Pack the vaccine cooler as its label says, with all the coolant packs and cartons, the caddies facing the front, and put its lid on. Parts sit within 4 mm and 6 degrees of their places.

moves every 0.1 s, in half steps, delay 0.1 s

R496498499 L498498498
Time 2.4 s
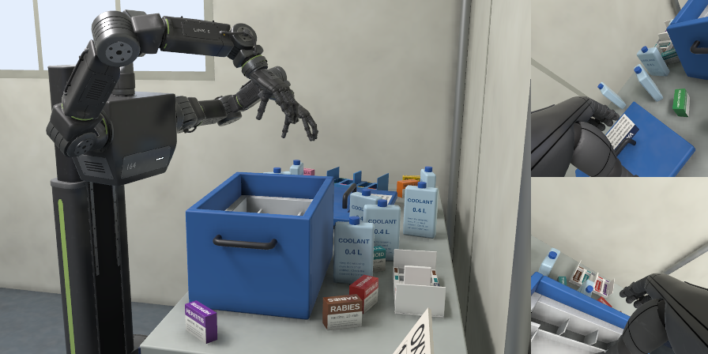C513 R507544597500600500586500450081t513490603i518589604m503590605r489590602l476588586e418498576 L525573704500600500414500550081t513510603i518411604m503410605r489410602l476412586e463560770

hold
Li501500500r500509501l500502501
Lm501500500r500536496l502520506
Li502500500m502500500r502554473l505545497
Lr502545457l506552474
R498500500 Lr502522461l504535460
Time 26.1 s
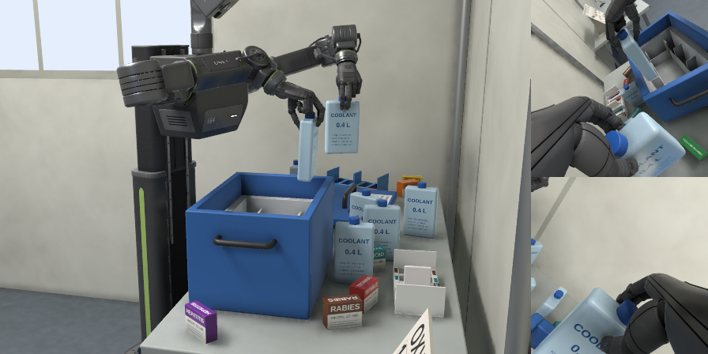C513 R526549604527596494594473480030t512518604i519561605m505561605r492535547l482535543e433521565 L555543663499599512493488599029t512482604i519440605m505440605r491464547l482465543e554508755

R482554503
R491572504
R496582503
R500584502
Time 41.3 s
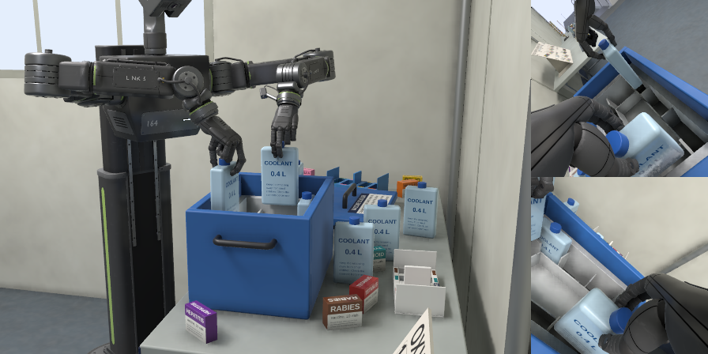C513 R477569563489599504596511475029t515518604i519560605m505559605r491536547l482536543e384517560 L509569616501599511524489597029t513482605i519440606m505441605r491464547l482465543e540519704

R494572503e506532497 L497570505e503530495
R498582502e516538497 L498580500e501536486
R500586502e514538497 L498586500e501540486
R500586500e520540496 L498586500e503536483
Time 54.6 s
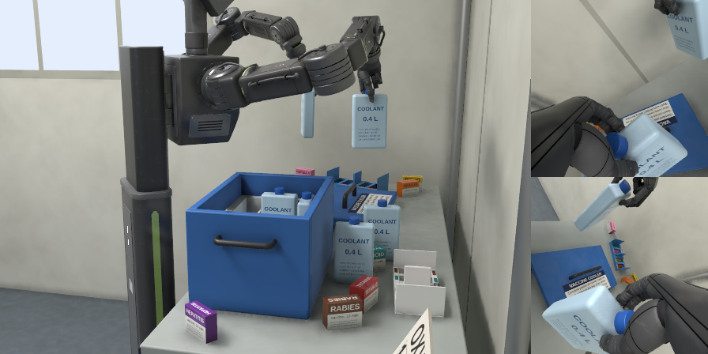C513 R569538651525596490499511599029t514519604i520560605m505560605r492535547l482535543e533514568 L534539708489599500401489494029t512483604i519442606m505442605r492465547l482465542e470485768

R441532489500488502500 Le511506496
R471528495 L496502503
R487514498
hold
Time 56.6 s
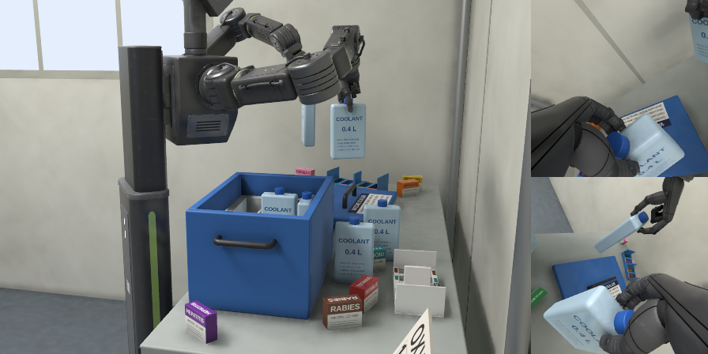C513 R554544642524597491494511599029t514519604i520560605m505560605r492535547l482535543e519518552 L532544699489599499401489495029t513484605i520442606m506442605r491464547l482465542e471485759

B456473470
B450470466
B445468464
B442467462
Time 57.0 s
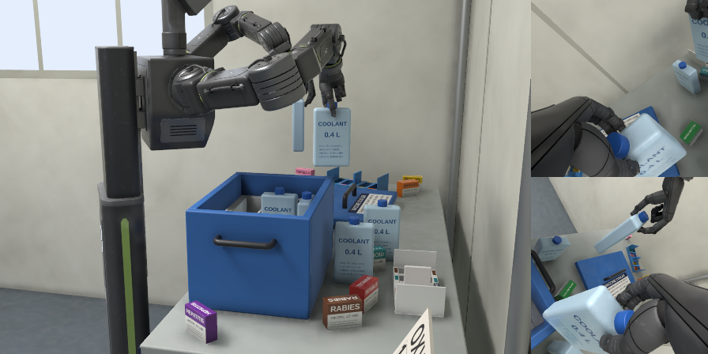C513 R538544611523597489503511599029t514519604i520560605m505560605r492535547l482535543e494518525 L521543671489599501401489504029t513484605i520442606m506442605r491464547l482465542e466485736

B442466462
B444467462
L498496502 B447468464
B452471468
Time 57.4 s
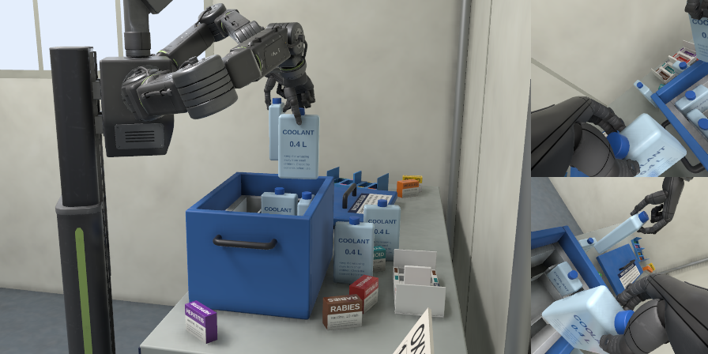C513 R517544581522597487513510599029t514519604i520560605m505560605r492535547l482535543e469518504 L506543642490599502402489514029t513484605i520442606m506442605r491464547l482465542e460486716

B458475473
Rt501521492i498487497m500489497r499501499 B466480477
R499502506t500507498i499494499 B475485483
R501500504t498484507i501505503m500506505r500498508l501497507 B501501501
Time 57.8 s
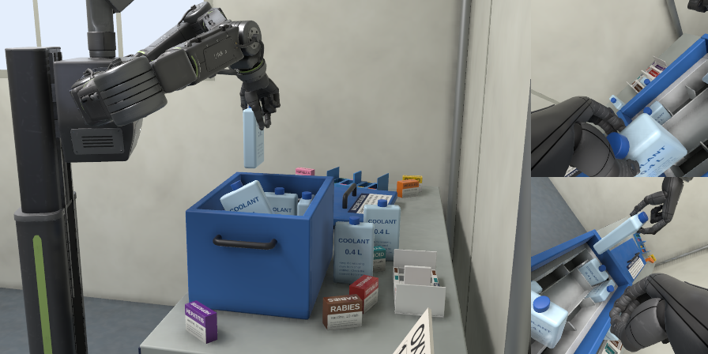C513 R495543556521597485522510597000t515542597i519548603m505546601r491536547l482535543e440518482 L490543618490599503403489523029t513484605i520442606m506442605r491464547l482465542e451486694

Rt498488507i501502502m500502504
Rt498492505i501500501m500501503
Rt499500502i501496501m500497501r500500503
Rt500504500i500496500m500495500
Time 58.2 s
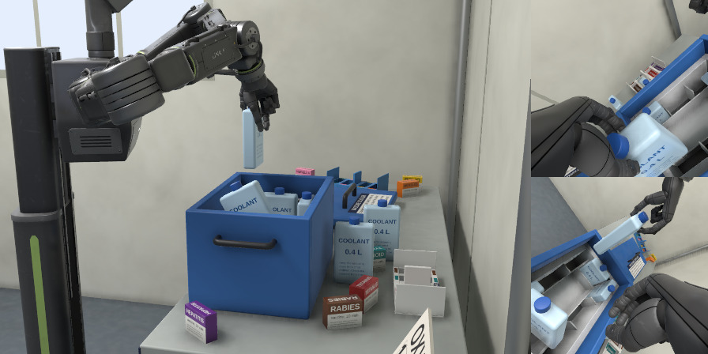C513 R501544561520597484521512597005t513531604i520550605m505548605r492534555l482532550e444518485 L495545623489599502403488522029t513484605i520442606m506442605r491464547l482465542e452486697

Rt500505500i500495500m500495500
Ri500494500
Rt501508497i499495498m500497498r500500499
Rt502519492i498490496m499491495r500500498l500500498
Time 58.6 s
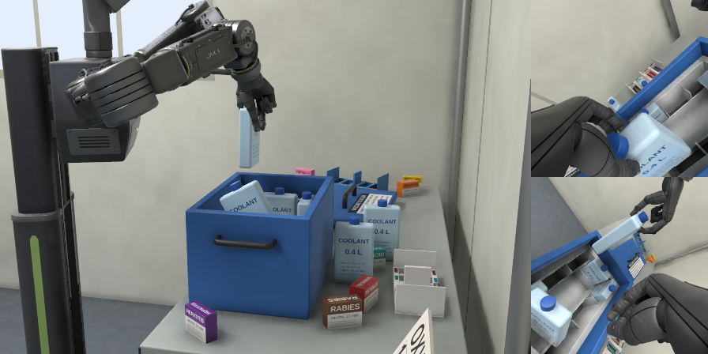C513 R497543557521597485522510597000t513535605i520545606m505543605r492534555l482532550e444518485 L491543619490599503403490522029t513484605i520442606m506442605r491464547l482465542e452486697

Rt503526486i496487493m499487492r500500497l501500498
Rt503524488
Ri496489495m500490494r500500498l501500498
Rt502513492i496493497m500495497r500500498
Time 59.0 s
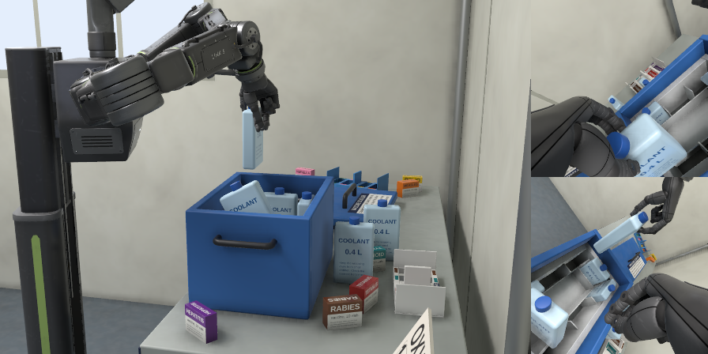C513 R498544559521597485521511597000t514547600i521539603m504536601r492534553l483532548e444518485 L493543620490599502403489522029t513484605i520442606m506442605r491464547l482465542e452486697

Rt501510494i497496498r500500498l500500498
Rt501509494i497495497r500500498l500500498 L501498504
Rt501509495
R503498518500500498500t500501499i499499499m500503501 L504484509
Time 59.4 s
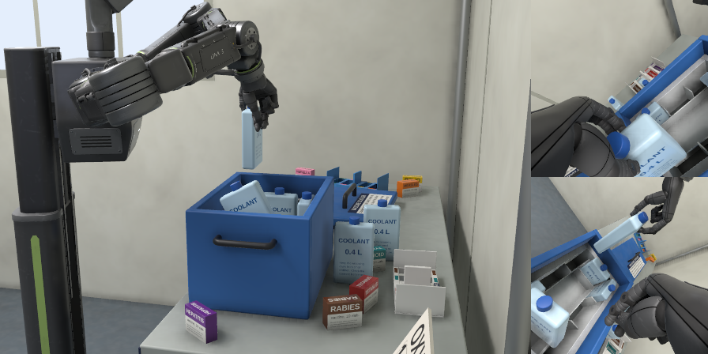C513 R498544558521597485521511597000t513550598i520538603m504535600r492533551l483532546e444518485 L493543620490599503403489522029t513484605i520442606m506442605r491464547l482465542e452486697

R511498539499500494500t499480506i502514502m500516504r500500502l500500501 L512468522500498500500
R525500567496502491500t499464508i501530503m500532505r500500503l500501504 L533460547
R533502591495502487500t498458507i502530502m500536505r500500503 L554466571500496500500
R540506606495502485500t498464505 L570476591500496500500
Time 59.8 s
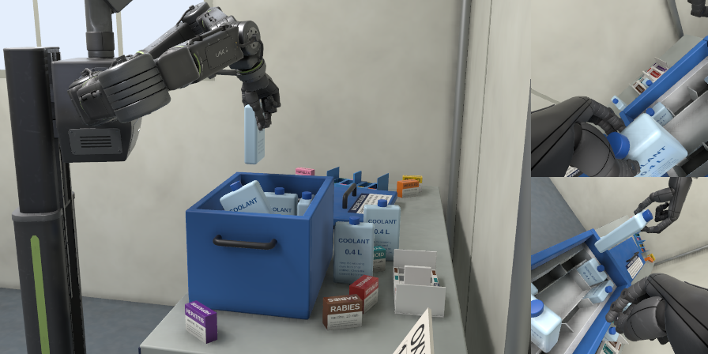C513 R500544563523596484522511597000t514544600i522547604m504544602r492533552l482533546e449516487 L495540623489599503403489522029t513484605i520442606m506442605r491464547l482465542e451486699

R541510612495502483500t499481499i499512499m500513499r500500502e587468573 L575488598500496500500t501473492m499514493
R541520612495504483500m501504500l500500501e584470580 L575500598500496500500
R539530609495504483500i498503500 L570510593500496500500
R535548597497502482500r500501501 L557522577500496500500e498528523
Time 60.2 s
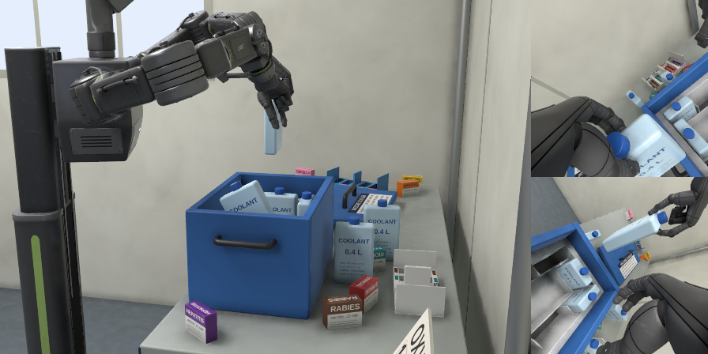C513 R509546584532592479525513596054t512506605i522573605m505573605r492533554l482533549e467510503 L510538641489599502403489519029t512484605i520443606m505442605r491464547l482465542e448493708

R530564584497502482500 L541532553500496500500e501524514
R519570559497502484500t501500500 L522528529e503516507
R511564535497502486500 Le504510501
R503544514
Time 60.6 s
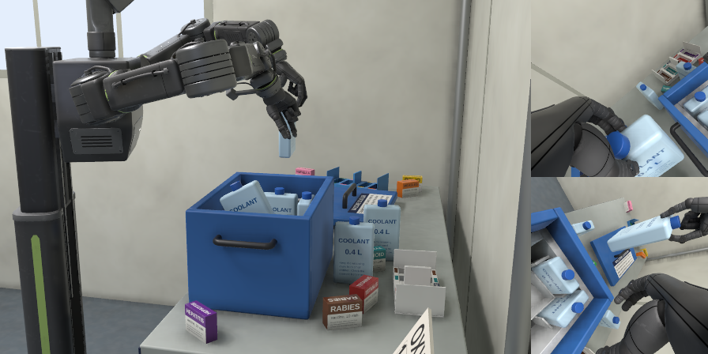C513 R514555597539589476528513595055t512505605i521573605m505573605r492534555l482533550e474511513 L516543651488599501402488517029t512484605i520443606m505442605r491464547l482465542e448496710

R496524503
L496496499
hold
hold
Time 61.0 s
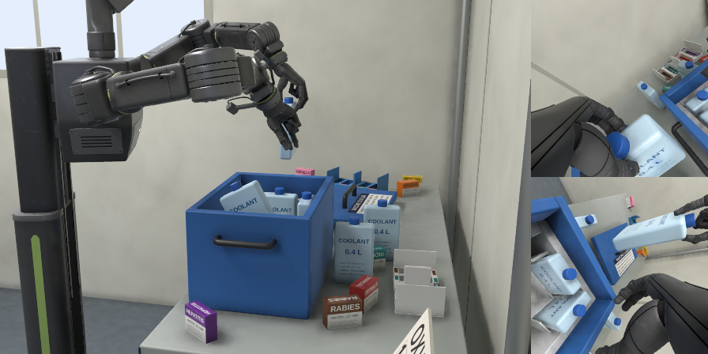C513 R514561599542587476529512595055t512506605i521573605m505573605r492534555l482533550e476514514 L517543651489599501402488517029t512484605i520443606m505442605r491464547l482465542e447497711

hold
hold
R499498496 L497494496
L497494494
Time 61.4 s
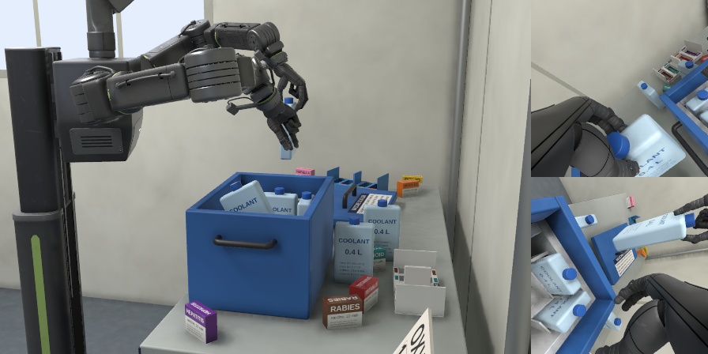C513 R515561599542587476529512595055t512506605i521573605m505573605r492534555l482533550e476514514 L517543651488599501402488517029t512484605i520443606m505442605r491464547l482465542e447497711

hold
hold
hold
hold
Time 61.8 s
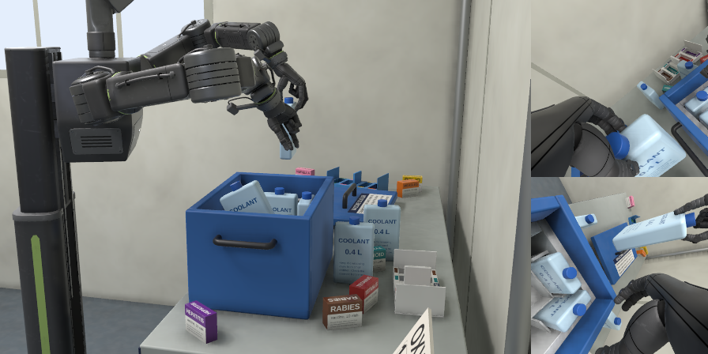C513 R515561599542587476529512595055t512506605i521573605m505573605r492534555l482533550e476514514 L517543650488599501402488517029t512484605i520443606m505442605r491464547l482465542e448497710

B496496500
B487488499
Lt503473492 B477477498
B467468497
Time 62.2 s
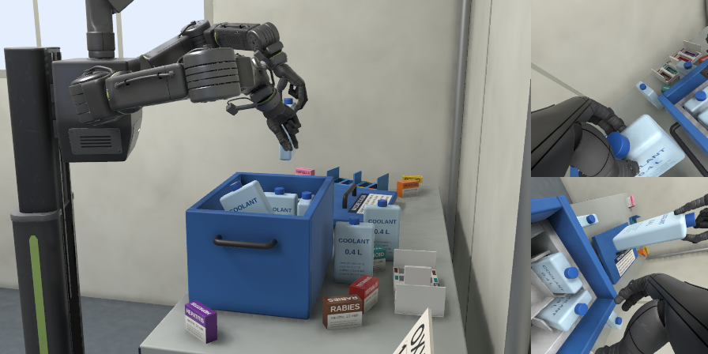C513 R514562598542587475529513595055t512506605i521573605m505573605r492534555l482533550e474514512 L516544649488599501402488517029t512484605i520443606m505442605r491464547l482465542e446497708

B461462496
B458459495
R498500500 B459460496
R503502504498500500500 B463464497
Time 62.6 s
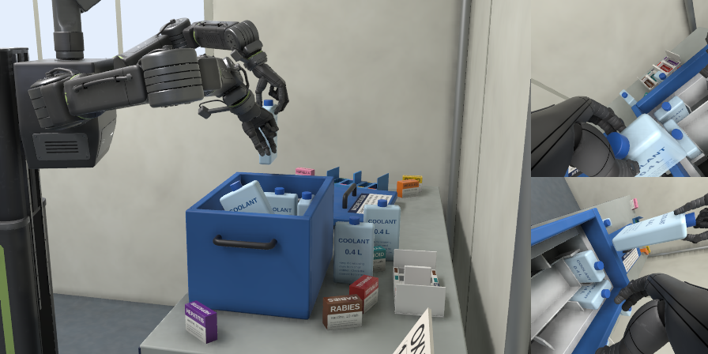C513 R496561575542587476530512595055t512506605i521573605m505573605r492534555l482533550e455514489 L499543626489599502402489519029t513484605i520443606m505442605r491464547l482465542e429496686

B470472497
B480481498
B491492499
hold
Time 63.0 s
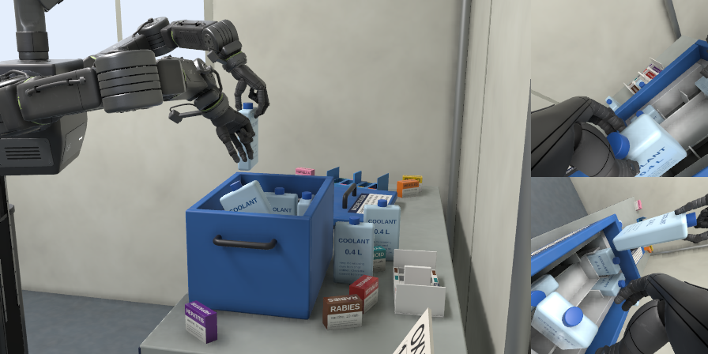C513 R486561562542587475531512594055t512506605i521573605m505573605r492534555l482533550e446514479 L489543613489599502403489519029t513484605i520443606m505442605r491464547l482465542e422497675

hold
hold
hold
hold
